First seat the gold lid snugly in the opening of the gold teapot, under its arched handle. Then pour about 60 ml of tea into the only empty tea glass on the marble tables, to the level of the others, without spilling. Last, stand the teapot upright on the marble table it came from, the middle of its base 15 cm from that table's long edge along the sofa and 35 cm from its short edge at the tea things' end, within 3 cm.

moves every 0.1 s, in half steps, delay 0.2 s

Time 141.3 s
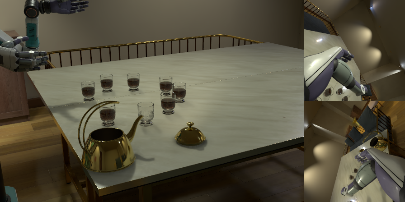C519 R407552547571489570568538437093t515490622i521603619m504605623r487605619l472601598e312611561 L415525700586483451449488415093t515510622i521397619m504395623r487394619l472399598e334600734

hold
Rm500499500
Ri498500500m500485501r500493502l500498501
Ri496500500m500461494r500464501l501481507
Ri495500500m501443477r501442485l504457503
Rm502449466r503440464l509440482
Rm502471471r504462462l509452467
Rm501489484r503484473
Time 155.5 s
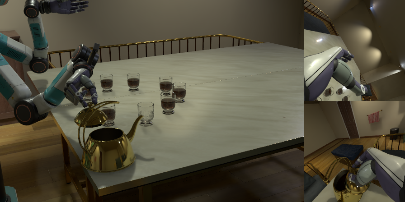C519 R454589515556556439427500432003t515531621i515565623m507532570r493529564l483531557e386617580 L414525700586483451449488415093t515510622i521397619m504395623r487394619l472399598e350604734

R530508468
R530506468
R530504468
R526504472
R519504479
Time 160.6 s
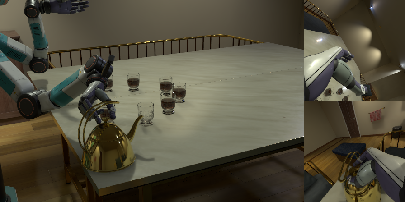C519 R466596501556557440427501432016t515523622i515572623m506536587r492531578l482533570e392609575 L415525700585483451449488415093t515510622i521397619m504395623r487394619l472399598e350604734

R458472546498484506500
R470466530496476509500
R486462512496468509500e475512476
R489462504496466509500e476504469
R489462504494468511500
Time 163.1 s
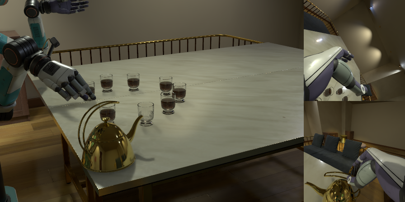C519 R457576491559579517556476421018t515522622i515573623m506536587r492531578l482533570e370600543 L415524700585483451449488415093t515510622i521397619m504395623r487394619l472399598e350604734

R500498503500500500500
hold
R500500500
Rt502501500i500502500
Rt523512499i500521498m499506511r499501503l500500501
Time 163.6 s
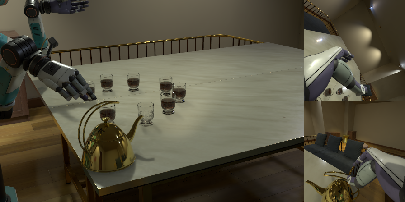C519 R457576491558579519559476423018t515522622i515573623m506536587r492531578l482533570e370599542 L415525700586483451449488415093t515510622i521397619m504395623r487394619l472399598e350604734

Rt545532490i504543489m497538534r497515525l498504511
Rt549551474i506556476m497585528r491560540l489528530
Rt527561460i509544474m499599500r492597518l481567524
Rt499554460i509526478m501569483r494591489l479574503
Rt485534474l485557483
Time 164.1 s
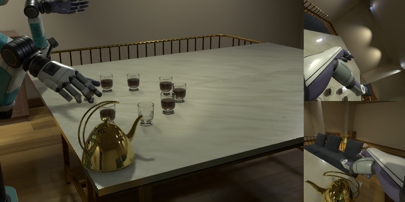C519 R457576490558579519559476423035t567560607i520623608m503595624r486566615l477548593e370599542 L415525700586483451449488415093t515510622i521397619m504395623r487394619l472399598e350604734

Rt492512491i502503496r500518485l495526484
Rt495503499i500491508m500497502r500503497l500509492
Rt501498503i498472517m500481511r501489509l502498501
Rt502496504i497458515m500466513r503469516l504483511
Rt504495504i498461507m500459508r503459514l506472513
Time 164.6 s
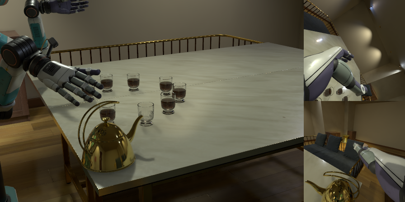C519 R457576490558579519559476423020t560602575i526634598m504640606r482639596l459618584e370599542 L415525700586483451449488415093t515510622i521397619m504395623r487394619l472399598e350604734

Rt504496502i499476501m500472502r503463506l506470508
Ri499489499r501479501l504478503
Rt501498501m500493498r501489499l502488500
Rr500495499l501493499
R503504502i500491499m500487498r501488498l502488498
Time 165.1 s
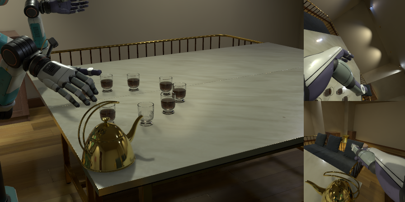C519 R458576491558579519559476423000t564597579i523589610m504597617r486591612l466582597e370599542 L415525700586483451449488415093t515510622i521397619m504395623r487394619l472399598e350604734

R512520504i500495500m500495500r500495500l501495499
R527536508i500494499m500494499r500494499l501496499
R536546512t498501500i500493499m500493498r500493499l501496499
R536548515t496502499i500492498m500491498
R535550514t495503499i499491497m500490497r501492498l500495499
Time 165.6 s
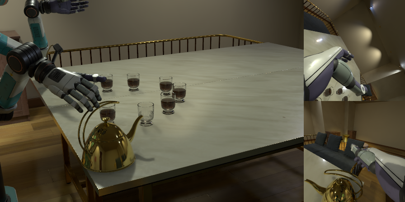C519 R461582492558580519559476423000t564596580i523582609m505586615r487581610l468572596e370600543 L415525700586483451449488415093t515510622i521397619m504395623r487394619l472399598e350604734

R530546513t494503499i499492497m500491497r501492497l500495499
R520538513t495502499i499491496m500490496r501491497l501494498
R507528513t496502499i500492496m500491496r500492497l501495498
R499518514t497501499i500492496m500491495r500492496l501495498
R496512515i500492495m500492495r500492496l500495498
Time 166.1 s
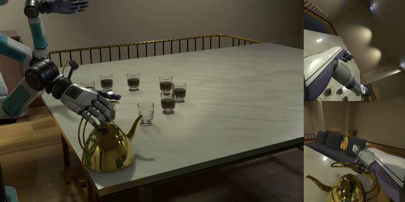C519 R469595496558579519559476423000t556599578i522568604m505570610r488567607l469564594e371605548 L415525700586483451449488415093t515510622i521397619m504395623r487394619l472399598e350604734

R497504508i500493495m500492494r501493495l500495498
Ri500494496m500494495r501495496
Ri500495495m500494495r500495496l501497498
Rt499501500i500496496m500495495r500496496
Rt499500500i500495495m500495495r500495495l501496498
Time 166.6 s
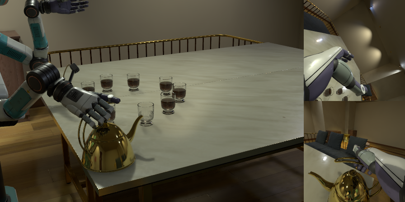C519 R469597498558579519559476423000t554600578i522556597m505558602r489556600l470557591e370608550 L415525700586483451449488415093t515510622i521397619m504395623r487394619l472399598e350604734

Ri500495495m501495494r500495495l500496498
Ri499496495m501496494r500496496
Rt501500500i500496495m500496494r500496495l500498498
Ri500496494m500496494r500496495l501498498
Ri500497494m500496494r500497495l501498498
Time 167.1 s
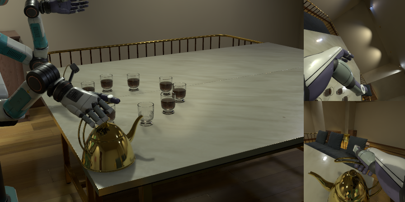C519 R469597498558579519559476423000t553600578i522549590m505551593r488549593l471552588e370608550 L415525700586483451449488415093t515510622i521397619m504395623r487394619l472399598e350604734

Ri500497494m500497494r500497495l500498498
Ri500497494m500497494r500497495l500498498
Ri500498494m500497494r500497495l500498498
R500500500499500502500i500498494m500498494r500497495l500498498 L500500500
R498500499i500498494m500498494r500498495l500498498 L501500498
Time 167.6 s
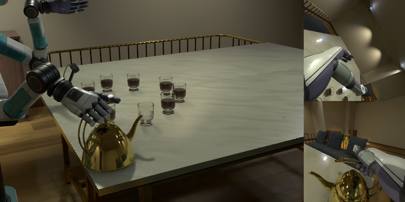C519 R469597498558579519559476423000t554600578i522544580m505545584r488544585l471549585e371608550 L414524700586483451449488415093t515510622i521397619m504395623r487394619l472399598e350604734

Rm500498493r500498495l500498498
Ri500499494r500498495l500498498
Ri500499494m500498493r500498495l500498498
Ri500499494r500498495l500498498
R500498503i500499494m500499493r500499495l500498498
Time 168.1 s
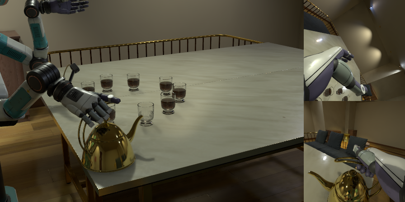C519 R469597498557580519559476423000t554600578i521540577m505541580r488540578l472546582e370608549 L415525700585483451449488415093t515510622i521397619m504395623r487394619l472399598e350604734

Ri500499494m500499493r500499495l500498498
Ri501499494m500499493r500499495l500498498
Rm500499494l500499498
Rt499500500i500499496r500499496l500499498
Rm500500497r500499497
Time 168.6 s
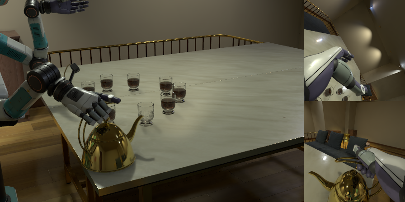C519 R469597498557580519559476423000t554600578i522537573m505537576r489537575l472543579e371608550 L415525700586483451449488415093t515510622i521397619m504395623r487394619l472399598e350605734

R498498499m500500497
Ri500500497l500499499
Rm500500497r500500498
Rt501500500m500500497
Ri500500497r500500498l500499499
Rm500500497
R498498499m500500497r500500498 L498498499
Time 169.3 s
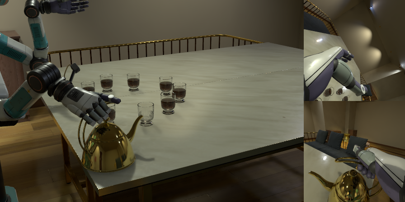C519 R469597498557580519559476423000t554600578i521535571m505535573r489535573l472542576e371608550 L415525700586483451449488415093t515510622i521397619m504395623r487394619l472399598e350605734

Ri500500497l500499499
R500496503m500500497r500500498
Rm500500497r500500497
Ri501500497m500500497l500499499
Rm500500497r500500497
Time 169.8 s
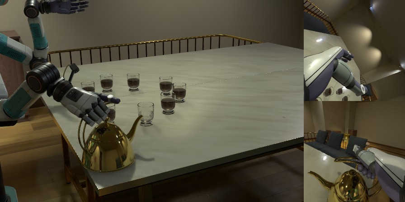C519 R469597498557580519559476423000t554600578i521534569m505534572r489535573l472540575e370608549 L415525700586483451449488415093t515510622i521397619m504395623r487394619l472399598e350604734

Rm500500497r500500497
R498496499i500500497m500500497l500499499
R499494502497500500500m500500497r500500497
R502492504495500504500m500500497
R505492506496500505500i500500497m500500497r500500497l501500499
R505490506496500505500i500501499m500501499r500500499
R505490506494500505500 L499498502
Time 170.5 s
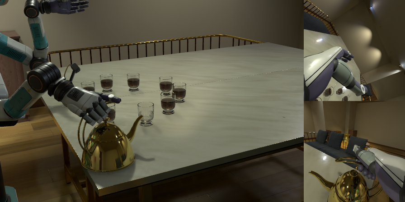C519 R469597498556581518559475424000t554600578i521533568m505532569r489533571l472539574e371608549 L415525700586483451449488415093t515510622i521397619m504395623r487394619l472399598e350604734

R504490508494500505500m500501499
R504490508494500505500r500500499l499500499
R505488506494500505500m500501498r500500498
R505488506496500505500i501501497m500501497
R502488507496500505500m500501496r500500497l500500498
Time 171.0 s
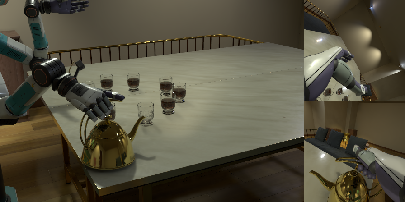C519 R471595500553584514561474425000t554600578i521534569m505532569r489533570l473539573e371606548 L415524700586483451449488415093t515510622i521397619m504395623r487394619l472399598e350604734

R502488507494500505500
R505486506494502505500i500500493m500500493r500500495l500499497
R504484508495502504500r500500495
R503480510495500504500i500500493m500501493r500500495l500499497
R500474510m500501493r500500495
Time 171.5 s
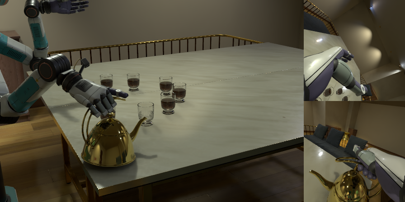C519 R473594502549587509561474426000t554600578i522534568m505531567r489532569l472539570e373604548 L415524700586483451449488415093t515510622i521397619m504395623r487394619l472399598e350604734

R500468513498500503500i501500494r500500495
R499470517m500501493r500500495l500499497
R499468522499498502500i501500494m500501493r499500495 L497500500
R498472532500496503500i500501494r499500495
R501476538500494503500m500502494r500500495l500499497e501494496
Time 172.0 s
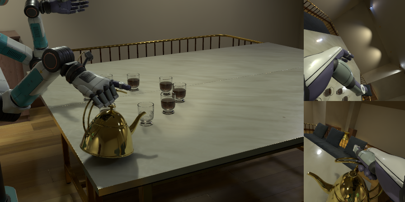C519 R474589505547588507562473427000t554600578i522532565m505529562r489530565l472537568e374602547 L415525700586483451449488415093t515510622i521397619m504395623r487394619l472399598e350604734

R502480544499492502500i500501494m500502495r500501495e498498499 L499498502
R500482546499492502500r500501495e502500501
R502484544500494503500r500501495l500500497e503500502 L496498502
R502486540500494503500r500501495e503500502 L498500503
R500486536499494502500r500501495l500500497e502498501
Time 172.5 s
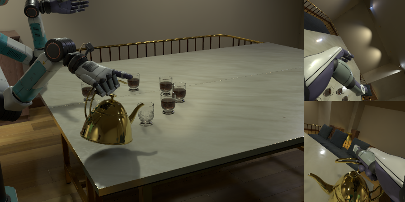C519 R474585516545589508566472430000t554600578i521531564m505527558r489528561l473535566e375601547 L415524700586483451449488415093t515510622i521397619m504395623r487394619l472399598e350604734

R500486530499494502500r500501495
R498490526r500501495l500500497
R499490522500496503500r499501495
R499490517r499501495l500500497
R499490514r500501495
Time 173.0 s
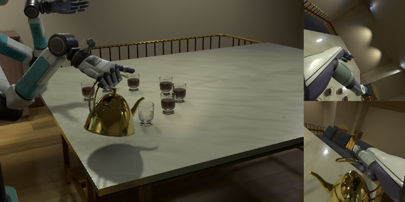C519 R475583525544589509570472434000t554600578i521531563m505527557r489527558l473535565e375601548 L415525700586483451449488415093t515510622i521397619m504395623r487394619l472399598e350604734

R497492510500498500500r500501495l500500497
R496492505r500501495
Rr500502495l500500497
R497492500r500502495
R500494503r500502495l500500497
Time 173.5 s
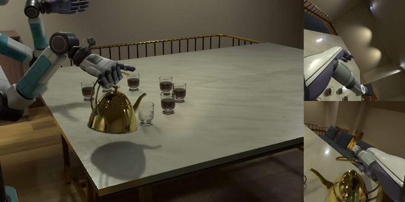C519 R475582528544589510571473435000t554600578i521531563m505527557r489525553l473534564e376602548 L415525700585483451449488415093t515510622i521397619m504395623r487394619l472399598e350605734

R500494503r499502495
Rl500500497 L497498500
hold
Rr500502496
Rl499500497
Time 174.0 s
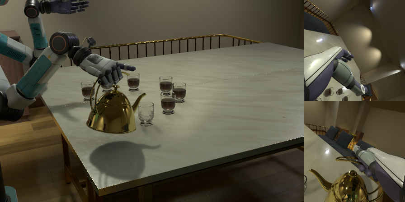C519 R476582529544589510571473435000t554600578i521531563m505527557r489525551l474533563e376601548 L415525700586483451449488415093t515510622i521397619m504395623r487394619l472399598e350604734

hold
hold
Rl500500497
hold
hold
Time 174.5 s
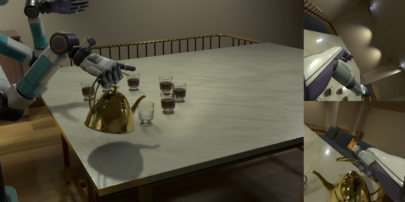C519 R476582529544589510571473435000t554600578i521531563m505527557r489525549l473532561e376601548 L415524700586483451449488415093t515510622i521397619m504395623r487394619l472399598e350604734

Rl500500497
hold
hold
Rl500500497
hold
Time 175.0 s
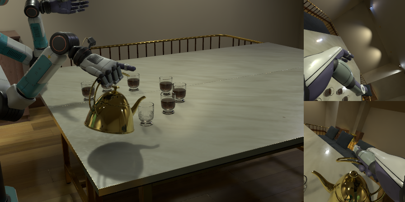C519 R476582529544589510571473435000t554600578i521531563m505527557r489525549l473531560e376601548 L415524700586483451449488415093t515510622i521397619m504395623r487394619l472399598e350604734

hold
Rl500500497
hold
hold
Rl500500497
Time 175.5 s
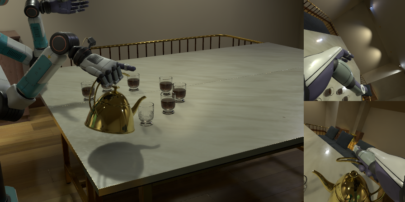C519 R476582529544589510571473435000t554600578i521531563m505527557r489525549l474530558e376601548 L415525700586483451449488415093t515510622i521397619m504395623r487394619l472399598e350604734

R494492498
L498500499
Rl499500497 L498500499
R496492499
hold
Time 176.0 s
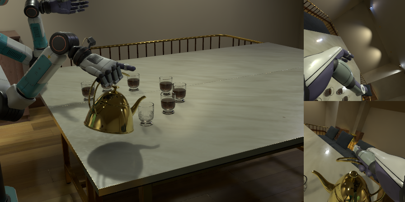C519 R476582529544589510571473435000t554600578i521531563m505527557r489525549l474529556e376602548 L415525700586483451449488415093t515510622i521397619m504395623r487394619l472399598e350605734

Rl500500497
hold
R498494503 Le500496507
Rl500500497
hold
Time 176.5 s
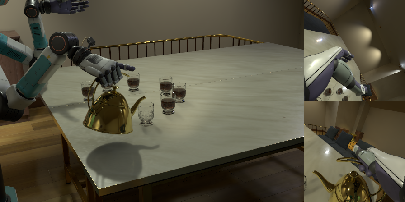C519 R475582528544589510571473435000t554600578i521531563m505527557r489524549l473528554e376602548 L415525700585483451449488415093t515510622i521397619m504395623r487394619l472399598e350605734

hold
R497492500l500501497
hold
hold
L499498502
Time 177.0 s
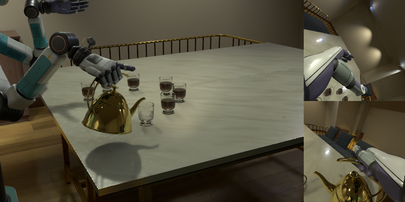C519 R475582529544589510571473435000t554600578i521531563m505527557r489524549l474528552e376602548 L415525700586483451449488415093t515510622i521397619m504395623r487394619l472399598e350604735

hold
hold
hold
hold
hold
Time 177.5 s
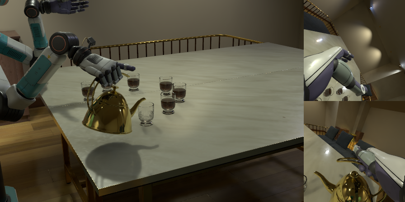C519 R476582529544589510571473435000t554600578i521531563m505527557r489524549l474528552e376602548 L415525700586483451449488415093t515510622i521397619m504395623r487394619l472399598e350604735

hold
R499494502 L499500502
R500494503
L496498502
hold
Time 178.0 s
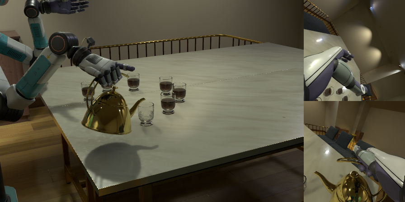C519 R475582528544589510571473435000t554600578i521531563m505527557r489524549l474528552e376602548 L415525700586483451449488415093t515510622i521397619m504395623r487394619l472399598e350604735

hold
hold
hold
hold
hold
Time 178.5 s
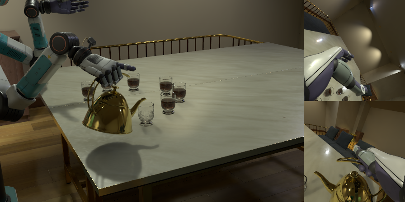C519 R476582529544589510571473435000t554600578i521531563m505527557r489524549l474528552e376602548 L415525700586483451449488415093t515510622i521397619m504395623r487394619l472399598e350604735

hold
hold
hold
hold
hold
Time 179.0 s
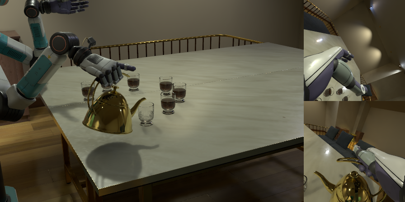C519 R476582529544589510571473435000t554600578i521531563m505527557r489524549l474528552e376602548 L415525700586483451449488415093t515510622i521397619m504395623r487394619l472399598e350604735

hold
hold
hold
hold
hold
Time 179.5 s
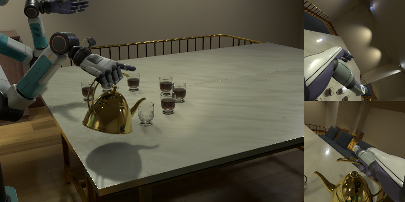C519 R476582529544589510571473435000t554600578i521531563m505527557r489524549l474528552e376602548 L415525700586483451449488415093t515510622i521397619m504395623r487394619l472399598e350604735

hold
hold
hold
hold
R494492498 L496498499
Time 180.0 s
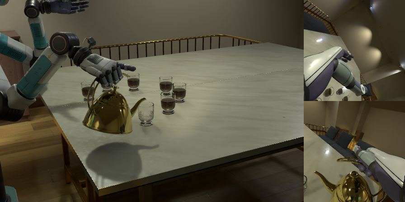C519 R476582529544589510571473435000t554600578i521531563m505527557r489524549l474528552e376602548 L415525700586483451449488415093t515510622i521397619m504395623r487394619l472399598e350604735

hold
hold
R496492499 L500498500
hold
hold
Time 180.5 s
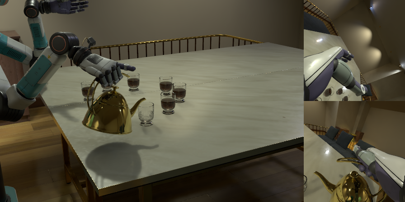C519 R476582529544589510571473435000t554600578i521531563m505527557r489524549l474528552e376602548 L414525700586483451449488415093t515510622i521397619m504395623r487394619l472399598e350604735

hold
hold
hold
hold
hold
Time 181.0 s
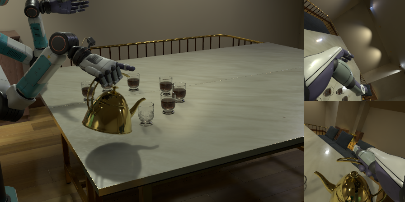C519 R475582528544589510571473435000t554600578i521531563m505527557r489524549l474528552e376602548 L415525700585483451449488415093t515510622i521397619m504395623r487394619l472399598e350604735

hold
hold
hold
hold
hold
